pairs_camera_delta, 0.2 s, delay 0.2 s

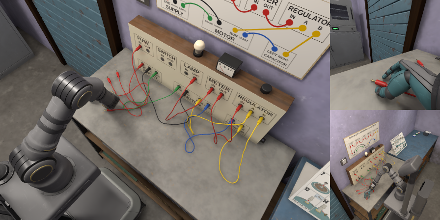R -362 -67 1111, -67 37 64, 2 -86 51, 16, tips 13 20 104, 13 59 105, 5 37 62. Base. Camera 1739, 0 -51 -86

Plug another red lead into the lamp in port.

position x=+0 y=+5 z=+7 rotation rx=+0.1 ry=+0.5 rz=-0.3 grip=-8 thumb thumb_x=+1 thumb_y=+8 thumb_z=-2 index index_x=+1 index_y=-9 index_z=-2 middle middle_x=+0 middle_y=-1 middle_z=-1 | base forward=+0 left=+0 turn_left=+0.0
